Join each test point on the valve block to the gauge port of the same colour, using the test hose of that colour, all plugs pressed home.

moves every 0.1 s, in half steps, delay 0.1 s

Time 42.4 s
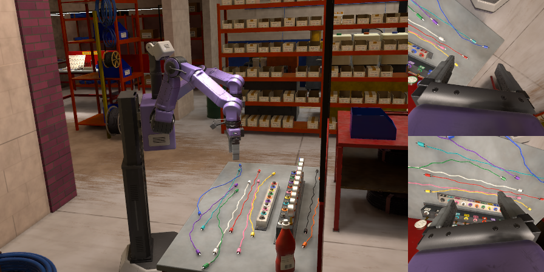C517 R526661681500600500491500600094e465563720 L538652787500600500491500600094e493594859

hold
B500500498
B500500493
B500500486
B500500479
R498500498 B500500472
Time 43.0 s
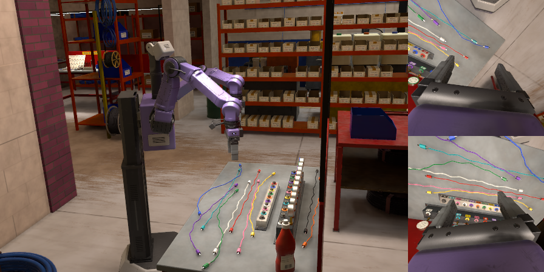C517 R524661679500600500492500600094e464563720 L537652786500600500493500600094e494594857

R498500498 B500500464
L500500498 B500500458
R498500498 B500500452
B500500446
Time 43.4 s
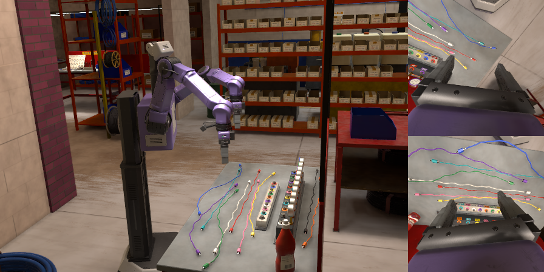C517 R511661668500600500503500600094e454563714 L536652772500600500504500600094e502594847

B500500440
L498500498 B500500435
R498500500 B500500430
B500500425
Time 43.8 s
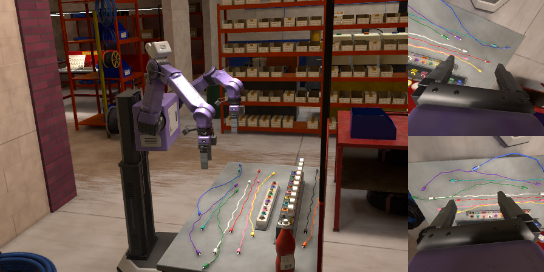C517 R492661656500600500518500598094e444563711 L532652755500600500518500598094e509594836

B500500422
B500500419
B500500416
R498498500 B500500413
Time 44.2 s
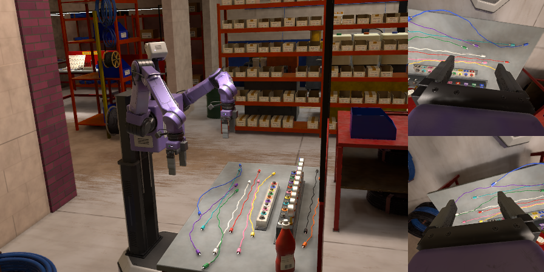C517 R461661643500600500539500592094e426563707 L522652731500600500539500592094e517594815

B500500411
L498498500 B500500410
B500500409
B500500409
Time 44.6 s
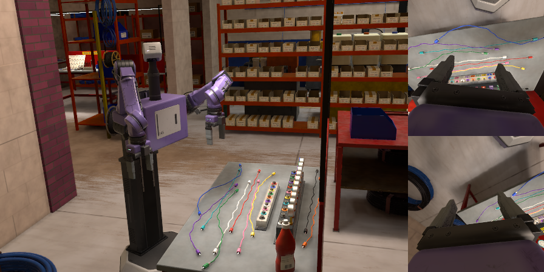C517 R418661638500600500563500578094e400563709 L502652705500600500563500577094e520594784

B500500409
B500500411
B500500412
B500500415
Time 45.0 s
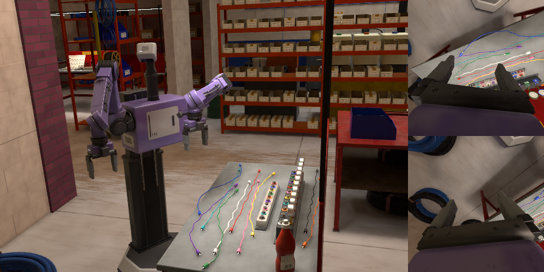C517 R384661642500600500579500561094e385563715 L480652689500600500579500561094e517594765

B500500417
B500500421
B500500425
R502500500 B500500430
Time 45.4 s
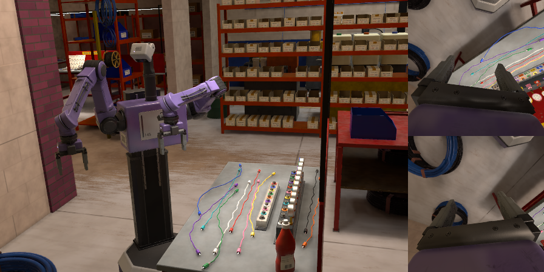C517 R347661656500600500592500539094e365563728 L452652677500600500592500539094e506594738

L502500500 B500500434
B500500439
B500500445
B500500452
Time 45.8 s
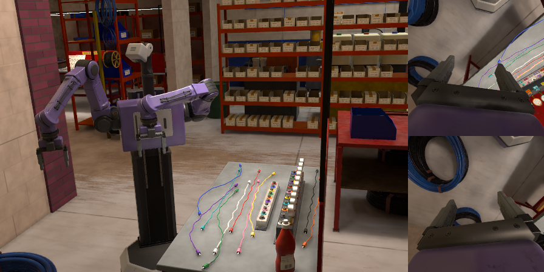C517 R324661672500600500598500521094e355563738 L431652673500600500598500521094e495594724

B500500458
R502500500 B500500464
L504500500 B500500470
B500500478
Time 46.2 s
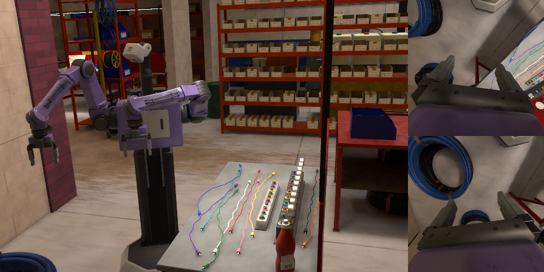C517 R311661684500600500600500510094e350563745 L417652672500600500600500510094e488594716

B500500485
R504498498 B500500492
B504500497
B515500500
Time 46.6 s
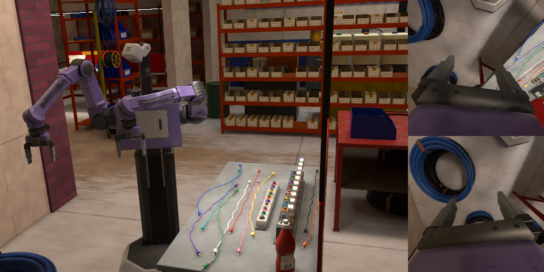C517 R307661688500600500600500506094e349563747 L413652672500600500600500506094e486594714

B531500501
B545500501
B555500501
L501504492 B561500501
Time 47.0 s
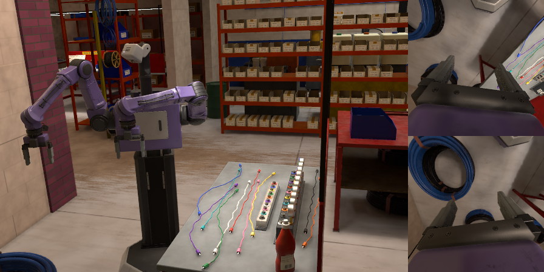C517 R308660675500600500600500506094e350563731 L414652659500600500600500506094e487594698

B563500500
B559500500
B551500500
B539500500
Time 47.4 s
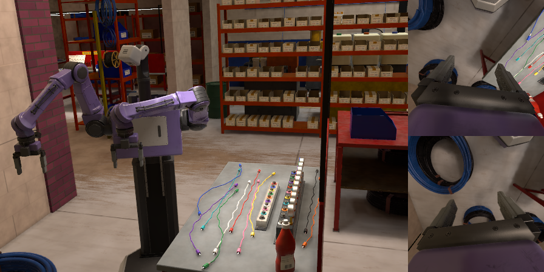C517 R309661649500600500600500506094e351563707 L416652634500600500600500506094e488594674

B525500500
B510500501
B501500506
B499500515
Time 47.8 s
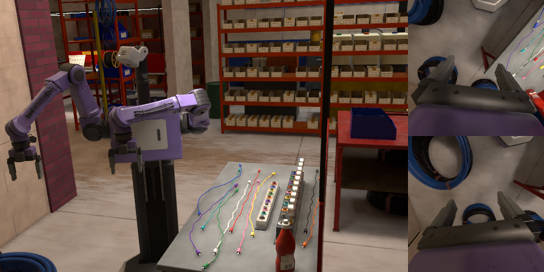C517 R310661640500600501600500506094e352563700 L416653624500600501600500506094e489594667

B500500525
R504502494 L504502496 B500500535
B500500544
B500500553
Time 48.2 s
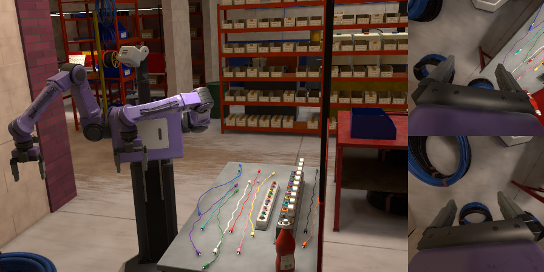C517 R318661632500600500599500514094e356563694 L425652625500600500599500514094e496594674

L502498504 B500500560
R502498502 B500500567
B500500573
B500500578
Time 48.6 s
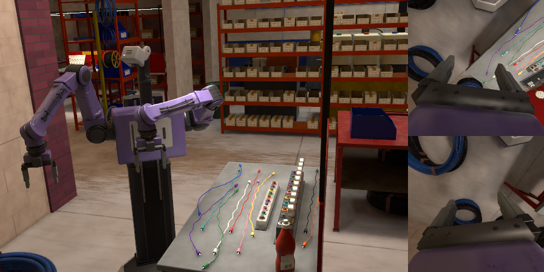C517 R339661616500600500595500531094e366563682 L446652628500600500595500531094e507594689

L502500502 B500500582
R502498500 B500500585
B500500587
B500500587
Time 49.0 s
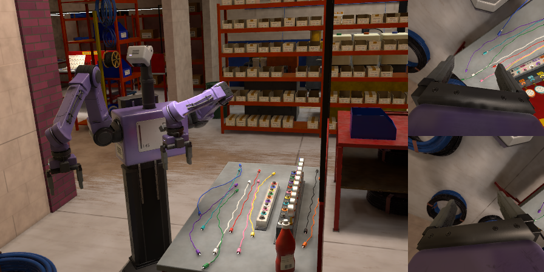C517 R371661600500600500585500552094e382563671 L472652637500600500585500552094e518594711

L502500500 B500500586
B500500585
B500500582
B500500579
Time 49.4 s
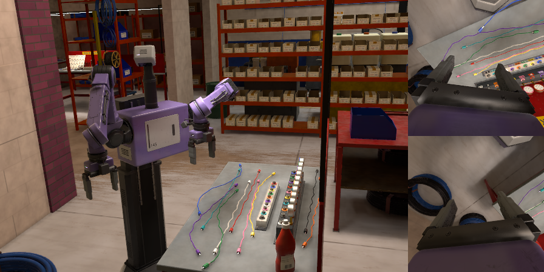C517 R408661592500600500570500571094e401564663 L497652652500600500570500571094e523594735

B500500573
R498500500 B500500567
B500500560
R496500500 L498498498 B500500553
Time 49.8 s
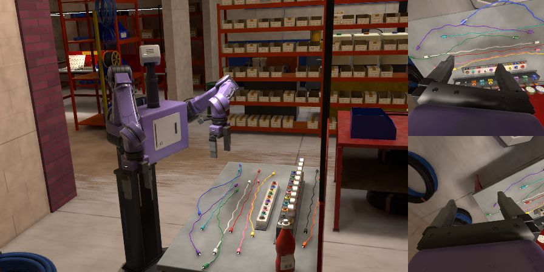C517 R435661592500600500556500583094e413564661 L512652667500600500556500583094e523594750

B500500544
B500500535
L498500498 B500500525
B500500516
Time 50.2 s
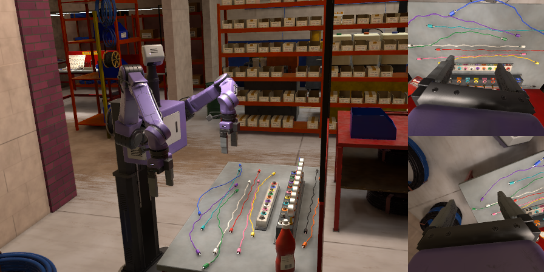C517 R456661595500600500544500590094e425563660 L522652680500600500544500590094e521594765

R496500498 L498500498
L498500498
hold
hold
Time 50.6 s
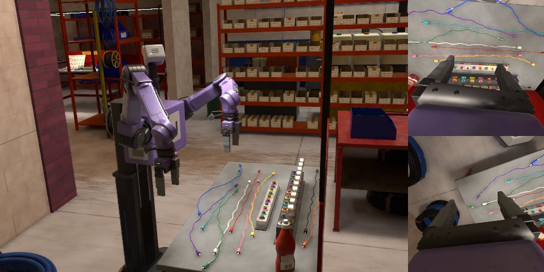C517 R459661595500600500542500591094e426563660 L523652682500600500542500591094e521594765

hold
hold
R502502502500498500460 L502502504500494498460
R506506504500496502460e516502505 L507506508502488498460
R510510505498492502460e529504508 L511510515502480496460
